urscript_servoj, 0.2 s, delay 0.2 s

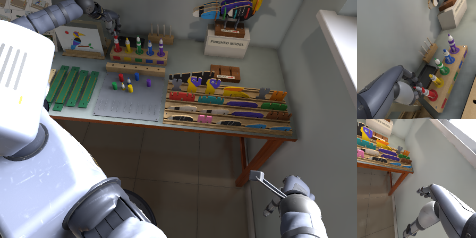R joints 2 127 -25 123 86 -20 39, 436 -427 994, 0 0 -100, 100 0 0, 96, tips 15 -12 123, 21 106 124, 4 106 125, -13 107 122, -28 104 102. L joints 51 71 -48 80 65 -54 17, 598 539 927, 5 3 -100, -98 -16 -5, 4, tips 15 -36 124, 24 -54 125, 6 -56 125, -10 -43 56, -22 -42 51. Torso joints 673. Base. Camera 79 -320 1649, 44 34 -83, 69 -72 6
servoj([0.0372, 2.2144, -0.4447, 2.1479, 1.5087, -0.3543, 0.6820]) # right
rq_move(0) # right
set_thumb([0.015, -0.012, 0.123]) # right
set_index([0.021, 0.106, 0.124]) # right
set_middle([0.004, 0.106, 0.125]) # right
set_ring([-0.013, 0.107, 0.122]) # right
set_little([-0.028, 0.104, 0.102]) # right
servoj([0.8884, 1.2390, -0.8330, 1.3947, 1.1386, -0.9430, 0.2950]) # left
rq_move(244) # left
set_thumb([0.015, -0.036, 0.124]) # left
set_index([0.024, -0.054, 0.125]) # left
set_middle([0.006, -0.056, 0.125]) # left
set_ring([-0.010, -0.043, 0.056]) # left
set_little([-0.022, -0.042, 0.051]) # left
set_torso([0.673])
set_base([0.000, 0.000, 0.0000])

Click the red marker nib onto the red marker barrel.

servoj([0.8517, 1.2288, -0.8414, 1.3785, 1.1277, -0.8947, 0.3004]) # left
rq_move(255) # left
set_thumb([0.017, -0.060, 0.114]) # left
set_index([0.021, -0.041, 0.120]) # left
set_middle([0.006, -0.043, 0.119]) # left
set_little([-0.021, -0.042, 0.051]) # left
set_base([0.000, 0.000, -0.0001])
